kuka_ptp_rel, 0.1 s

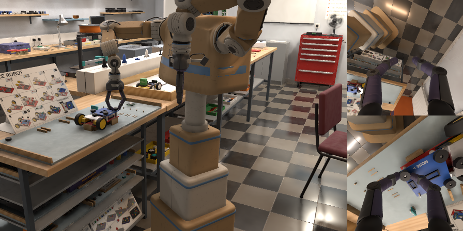R joints 89 60 -114 131 -72 -17 163, 252 -345 86, 0 -1 -100, 100 -9 0, 18, tips 0 -18 146, 0 17 147. L joints 141 46 -123 127 -74 30 37, 308 307 301, 0 -1 -100, 63 78 0, 31, tips 0 24 146, 0 -23 147. Torso joints 608. Base. Camera 907 1163 588, -53 -79 -32, -83 55 2

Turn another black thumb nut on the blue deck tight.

R: GRIP(18.9)
R: SET_thumb({thumb_x 0.0, thumb_y -3.1, thumb_z 0.0})
R: SET_index({index_x 0.0, index_y 4.1, index_z 0.0})
L: GRIP(30.9)
